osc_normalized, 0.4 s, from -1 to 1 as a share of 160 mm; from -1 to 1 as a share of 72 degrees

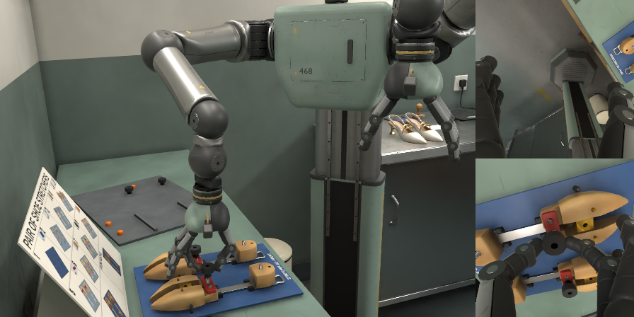R 581 -121 935, 4 -5 -100, 58 -81 6, 24, tips 0 -22 144, 23 77 145, 0 19 146, -23 81 144. L 498 256 1207, 0 0 -100, 0 -100 0, 126, tips 0 76 145, 23 -74 147, 0 -74 147, -23 -74 147. Base. Camera 1325 354 1429, -85 -45 -29, -45 89 -4

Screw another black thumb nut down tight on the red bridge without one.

[0.000, -0.008, 0.001, -0.001, 0.003, 0.003, 0.86, 0.000, 0.000, 0.000, 0.000, 0.000, 0.000, 0.000, 0.000, 0.000, 0.000, 0.000, 0.000, 0.000, 0.000, 0.000, 0.000, 0.000, 0.000, -1.00, 0.000, 0.000, 0.000, 0.000, 0.000, 0.000, 0.000, 0.000, 0.000, 0.000, 0.000, 0.000, 0.000, 0.000, 0.000]
